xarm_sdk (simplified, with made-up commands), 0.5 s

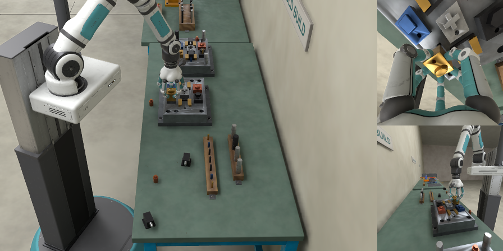R 287 426 968, -1 0 -100, 41 -91 -1, 46, tips 0 -35 145, 26 -9 145, 16 24 144, -16 25 145, -25 -9 145. Base. Camera 1019 -1078 2164, -30 71 -64, 92 40 1
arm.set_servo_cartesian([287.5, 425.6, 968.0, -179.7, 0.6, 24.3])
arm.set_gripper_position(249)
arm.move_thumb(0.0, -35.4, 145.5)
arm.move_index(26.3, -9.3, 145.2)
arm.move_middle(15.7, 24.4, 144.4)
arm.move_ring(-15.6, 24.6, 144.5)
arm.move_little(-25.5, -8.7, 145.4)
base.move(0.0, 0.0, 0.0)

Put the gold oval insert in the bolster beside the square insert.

arm.set_servo_cartesian([287.5, 425.4, 954.5, -179.7, 0.9, 24.5])
arm.set_gripper_position(167)
arm.move_thumb(0.0, -4.4, 128.5)
arm.move_index(-12.7, 4.7, 115.2)
arm.move_middle(15.7, -9.6, 127.4)
arm.move_ring(-16.6, -10.4, 127.6)
arm.move_little(14.5, 3.3, 114.4)
base.move(-0.1, -0.2, 0.0)
